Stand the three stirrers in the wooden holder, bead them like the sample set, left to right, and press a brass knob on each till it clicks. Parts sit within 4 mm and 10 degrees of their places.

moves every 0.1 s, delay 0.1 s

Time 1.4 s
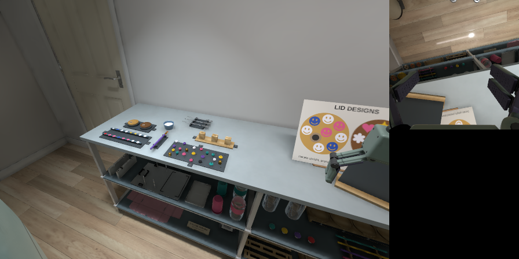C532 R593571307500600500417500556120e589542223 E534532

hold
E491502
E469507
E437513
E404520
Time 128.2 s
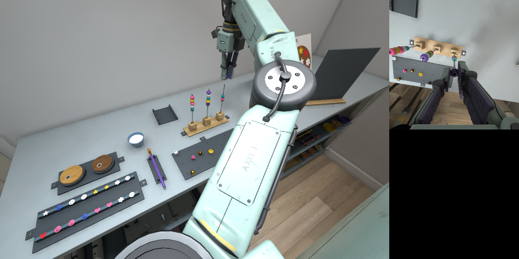C545 R528566398500600500577500564014e536536314 E472545

R501518500
R500516500
R500520500
R500526500
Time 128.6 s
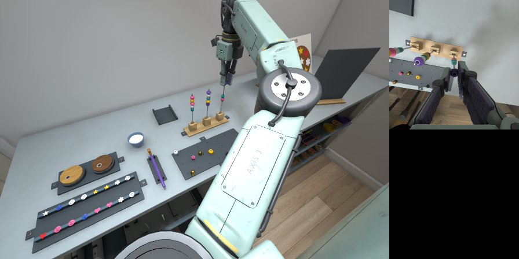C545 R528574399500600500577500564014e540539313 E472545

R500527500
R500523500
R500514500
hold
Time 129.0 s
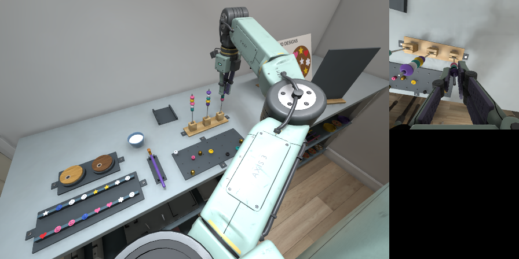C545 R528585398500600500577500564014e544543312 E472545

hold
hold
hold
R500500500500500500510
R500500500500500500508
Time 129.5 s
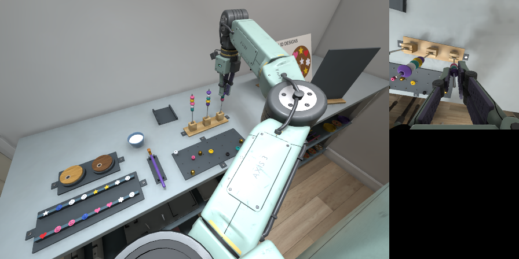C545 R528585398500600500577500564014e544544312 E472545

hold
hold
R500498499
R504490495
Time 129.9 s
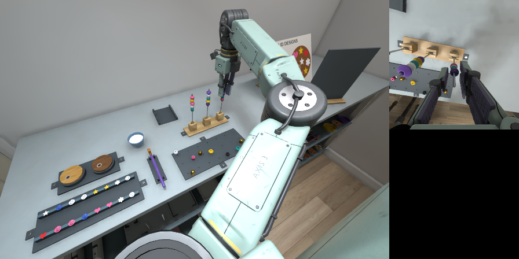C545 R528585398500600500577500564022e544544312 E472545

R508481488
R510482474
R506489462
R489503460
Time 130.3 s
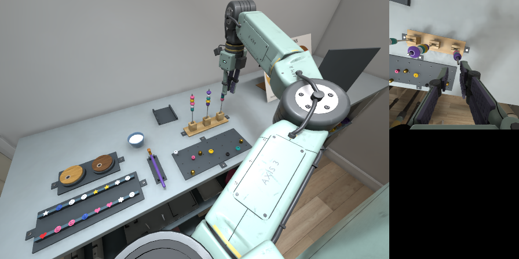C545 R532579390500600501577499564022e548541307 E472545

R469516465
R459524469
R458524469499499501500
R457524469
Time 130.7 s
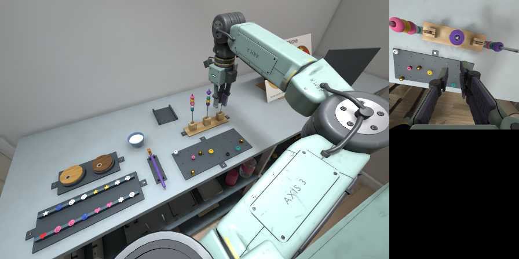C545 R519585375501600501577499564022e558540296 E472545

R458524470
R458524470
R458524470
R458524470
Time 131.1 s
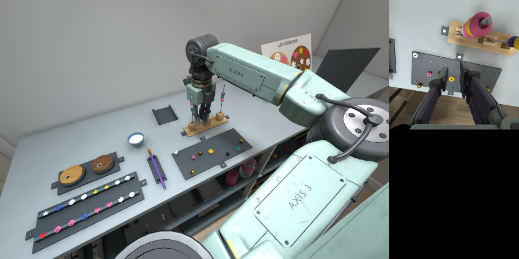C545 R501595362501600501576499565022e560541293 E472545

R459525471
R460528471
R463529474
R476528483
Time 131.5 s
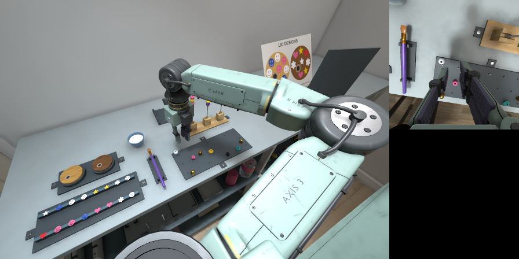C545 R484607350500600501576499565022e558543297 E472545

R488524491
R495514496
hold
hold
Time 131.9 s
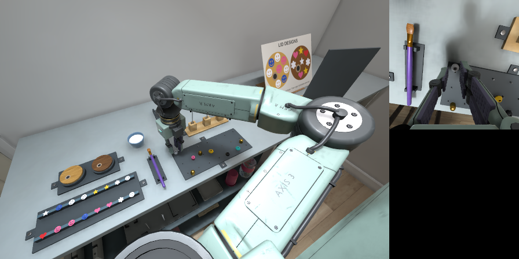C545 R479615346500600500576500565022e556545300 E472545

hold
R501506502
R501511502
R500513501
R500511501
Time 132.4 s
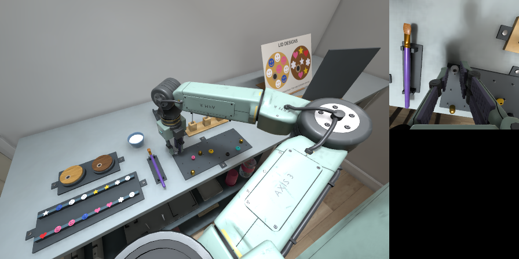C545 R479617346500600500576500565022e557547301 E472545

R500506500
R500502500
hold
hold
